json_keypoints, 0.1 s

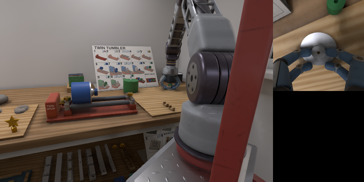R 669 -495 12, -2 3 -100, -76 -65 0, 29, tips 18 -22 131, 18 23 130, -18 22 130, -18 -22 130. Base. Camera 205 420 290, 60 -75 -28, -78 -63 3
{"arm": {"points": [671.9, -498.5, 131.6, 687.9, -478.9, 11.7, 650.5, -510.9, 11.6], "thumb": [18.4, -22.0, 130.9], "index": [18.4, 23.1, 130.3], "middle": [-18.4, 22.3, 130.5], "ring": [-18.4, -22.4, 130.4]}, "base": [0.0, 0.0, 0.000]}

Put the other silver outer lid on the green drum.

{"arm": {"points": [671.9, -498.6, 131.6, 685.7, -480.8, 11.8, 652.7, -509.1, 11.6], "thumb": [18.4, -20.1, 130.9], "index": [18.4, 18.1, 130.3], "middle": [-18.4, 17.3, 130.5], "ring": [-18.4, -17.4, 130.4]}}
